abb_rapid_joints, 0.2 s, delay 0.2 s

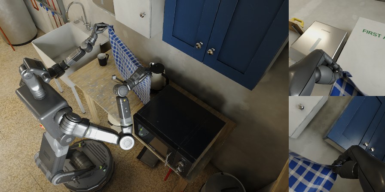R joints 45 45 -11 125 17 -70 38, 536 -306 1319, 82 -4 -57, 56 -8 82, 0, tips 14 45 124, 22 53 127, 2 52 126, -13 47 122, -28 49 110. L joints 47 29 -25 86 125 19 -33, 684 243 1317, 84 -53 13, -32 -68 -66, 0, tips 17 -40 125, 22 -52 126, 4 -45 124, -13 -47 122, -27 -49 109. Torso joints 379. Camera -132 -910 2261, 44 42 -80, 68 -73 0
T_ROB_R: MoveAbsJ [45.4,45.3,-11.1,125.4,17.3,-69.8,38.2], vmax, fine, tool0;
T_ROB_R: g_MoveTo 0.0;
T_ROB_R: Set_thumb [14.3,45.2,124.4];
T_ROB_R: Set_index [22.2,53.3,126.5];
T_ROB_R: Set_middle [2.2,52.0,125.8];
T_ROB_R: Set_ring [-12.7,47.4,122.1];
T_ROB_R: Set_little [-28.1,48.9,109.5];
T_ROB_L: MoveAbsJ [47.4,28.8,-24.6,86.2,125.2,18.5,-33.5], vmax, fine, tool0;
T_ROB_L: g_MoveTo 0.0;
T_ROB_L: Set_thumb [16.9,-40.3,125.1];
T_ROB_L: Set_index [21.8,-52.4,126.3];
T_ROB_L: Set_middle [4.3,-45.2,123.9];
T_ROB_L: Set_ring [-12.6,-46.9,122.0];
T_ROB_L: Set_little [-27.1,-49.0,108.7];
Set_torso [378.6];

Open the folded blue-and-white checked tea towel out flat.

T_ROB_R: Set_thumb [20.0,81.3,103.9];
T_ROB_R: Set_index [18.6,28.7,115.3];
T_ROB_R: Set_middle [4.7,40.3,119.5];
T_ROB_R: Set_little [-27.1,49.7,109.5];
T_ROB_L: Set_thumb [19.9,-78.3,103.7];
T_ROB_L: Set_index [18.6,-27.7,114.1];
T_ROB_L: Set_middle [5.1,-38.4,120.1];
T_ROB_L: Set_ring [-12.6,-47.7,122.0];
